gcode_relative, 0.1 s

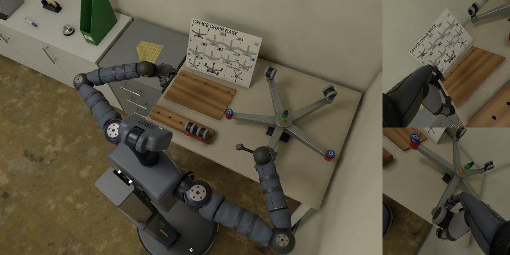R 395 -304 938, -22 -9 -97, 95 22 -24, 62, tips 15 8 124, 24 85 125, 6 85 125, -10 41 65, -21 39 59. L 461 309 992, 0 0 -100, -100 4 0, 28, tips 16 -17 107, 16 -77 107, 6 -43 74, -10 -40 66, -21 -39 60. Base. Camera -111 -508 2300, 29 37 -88, 65 -76 -11

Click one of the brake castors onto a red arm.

T1 G91 G1 X0.0 Y0.0 Z8.5 A0.0 B0.0 C0.0 S60.8
T2 G91 G1 X0.0 Y0.0 Z0.0 A0.0 B0.0 C0.0 S28.0
